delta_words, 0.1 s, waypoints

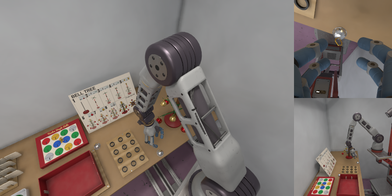R 56 806 335, 29 93 -25, 55 5 84, 46, tips 18 -31 146, 18 31 146, -18 31 146, -18 -31 147. Base. Camera 939, 0 78 63, 100 0 0

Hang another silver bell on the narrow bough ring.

R right 10 down 34 near 24 tipaway 1 close 1t500500500i500499500m500500500r500500500 B499500500
